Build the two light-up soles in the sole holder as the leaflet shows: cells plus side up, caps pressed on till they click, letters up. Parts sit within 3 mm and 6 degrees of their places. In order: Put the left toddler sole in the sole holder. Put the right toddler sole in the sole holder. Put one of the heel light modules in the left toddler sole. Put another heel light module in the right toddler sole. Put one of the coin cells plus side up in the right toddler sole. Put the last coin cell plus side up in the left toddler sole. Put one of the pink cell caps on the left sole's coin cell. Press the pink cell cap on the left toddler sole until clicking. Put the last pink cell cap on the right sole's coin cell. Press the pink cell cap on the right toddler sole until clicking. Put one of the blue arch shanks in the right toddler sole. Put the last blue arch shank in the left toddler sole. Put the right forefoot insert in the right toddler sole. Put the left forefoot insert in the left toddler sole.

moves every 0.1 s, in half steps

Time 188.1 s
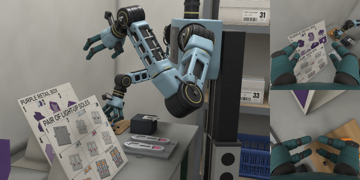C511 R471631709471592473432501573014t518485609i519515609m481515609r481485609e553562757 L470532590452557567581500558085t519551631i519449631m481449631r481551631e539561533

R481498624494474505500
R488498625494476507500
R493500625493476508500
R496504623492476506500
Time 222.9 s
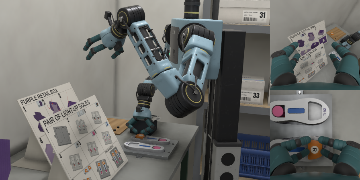C511 R509636673487591460405500531014t518484607i519515606m481521609r481479609e549560759 L470533589452557567581500558085t519551631i519449631m481449631r481551631e539561533

R503500501
hold
hold
hold
R501500502
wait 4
R501500502
R501502502
R501506502
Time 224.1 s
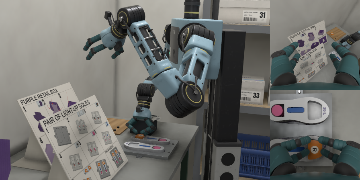C511 R509637673487591460405500531014t518484607i519515606m481521609r481479609e549560759 L470533589452557567581500558085t519551631i519449631m481449631r481551631e539561533

R501510502
R503510501
hold
hold
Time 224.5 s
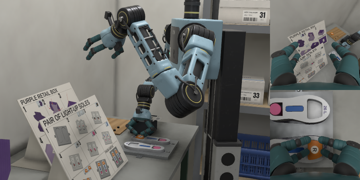C511 R509638673487591460405500531014t518484607i519515606m481521609r481479609e549561758 L470533589452557567581500558085t519551631i519449631m481449631r481551631e539561533

hold
Rr500506497
Rt500498501i500502501m500496498r500504498
Rt500494502i500506502m500500499r500500499
Rt500492502i500509503m500502500r500497500
Ri500508502m500503500
hold
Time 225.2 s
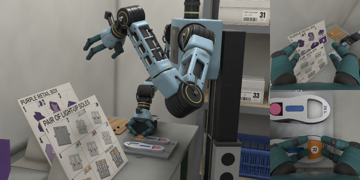C511 R509638673487591460405500531028t518477609i519521609m481522609r481477609e549561758 L470533589452557567581500558085t519551631i519449631m481449631r481551631e539561533

Rr500498501
R500500500
Rm500502501
hold
Rm500501500
Rm500500501
hold
R501492502m500500501
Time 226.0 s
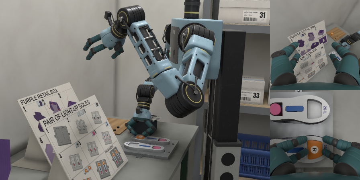C511 R509638673487591460405500531031t518476609i519524609m481524609r481476609e549561758 L470533589452557567581500558085t519551631i519449631m481449631r481551631e539561533

R500474504500498500500
R488458517500492500500t500498501i500502501m500501501r500499501
R467446538498480501500m500501500r500499500
R446452559496466502500
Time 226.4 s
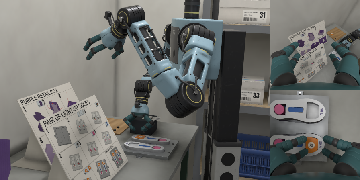C511 R506632677490591459403500525034t518475610i519525610m481525610r481475610e546556761 L470533589452557567581500558085t519551631i519449631m481449631r481551631e539561533

R433466574496458502500
R426482582496454500500
R423492585496454500500
R420496584494454501500
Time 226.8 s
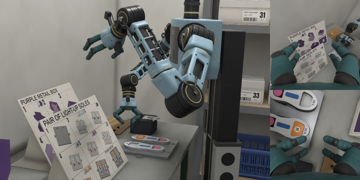C511 R493629690501590456400500499035t518474610i519525610m481525610r481475610e539546766 L470533590452557567581500558085t519551631i519449631m481449631r481551631e539561533

R422498583494452501500
R421498582493452499500
R423498581495452498500
R423498581495452498500
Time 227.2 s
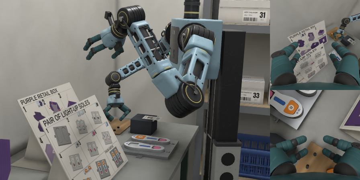C511 R480628704514588454404500472035t518474610i519525610m481525610r481475610e534548764 L470533590452557567581500558085t519551631i519449631m481449631r481551631e539561533

R423498581496452500500
R424500582497452499500
R426506582497452499500
R433518574499456498500
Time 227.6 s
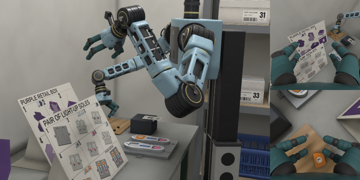C511 R467629718526586457415499447035t518474610i519525610m481525610r481475610e525554758 L470532590452557567581500558085t519551631i519449631m481449631r481551631e539561533

R442532560499464498500
R461544543502474499500
R479550525502484499500
R493542512
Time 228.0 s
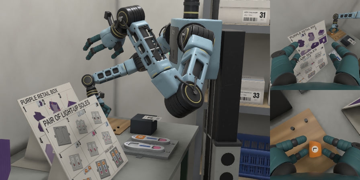C511 R461636725534585459424499435035t518474610i519525610m481525610r481475610e513558748 L470533590452557567581500558085t519551631i519449631m481449631r481551631e539561533

R500526504
hold
hold
hold
R502500499
